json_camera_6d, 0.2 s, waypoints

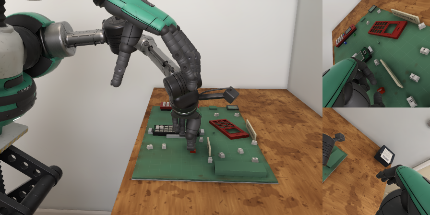R -12 -42 490, 0 95 31, 100 2 -6, 96, tips 15 -12 123, 21 106 124, 4 106 125, -13 107 122, -28 104 102. L 79 103 805, 0 95 31, -19 30 -93, 7, tips 18 -31 106, 18 -63 108, 6 -43 74, -10 -40 66, -21 -39 59. Base. Camera 365, 0 -95 -31
{"right": {"position": [-0.012, -0.042, 0.490], "rotation": [0.065, -0.307, 0.949, 0.998, 0.017, -0.063], "gripper": 0.096, "thumb": [0.015, -0.012, 0.123], "index": [0.021, 0.106, 0.124], "middle": [0.004, 0.106, 0.125], "ring": [-0.013, 0.107, 0.122], "little": [-0.028, 0.104, 0.102]}, "left": {"position": [0.079, 0.103, 0.805], "rotation": [0.981, 0.058, -0.184, -0.193, 0.304, -0.933], "gripper": 0.007, "thumb": [0.018, -0.031, 0.106], "index": [0.018, -0.063, 0.108], "middle": [0.006, -0.043, 0.074], "ring": [-0.010, -0.040, 0.066], "little": [-0.021, -0.039, 0.059]}, "base": [0.000, 0.000, 0.000]}

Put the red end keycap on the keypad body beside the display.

{"right": {"position": [-0.012, -0.043, 0.490], "rotation": [0.065, -0.307, 0.949, 0.998, 0.017, -0.063], "gripper": 0.096, "thumb": [0.015, -0.012, 0.123], "index": [0.021, 0.106, 0.124], "middle": [0.004, 0.106, 0.125], "ring": [-0.013, 0.107, 0.122], "little": [-0.028, 0.104, 0.102]}, "left": {"position": [0.079, 0.109, 0.808], "rotation": [0.983, 0.050, -0.178, -0.185, 0.299, -0.936], "gripper": 0.007, "thumb": [0.018, -0.031, 0.106], "index": [0.017, -0.063, 0.108], "middle": [0.006, -0.044, 0.074], "ring": [-0.010, -0.040, 0.066], "little": [-0.021, -0.039, 0.059]}, "base": [0.000, 0.000, 0.000]}
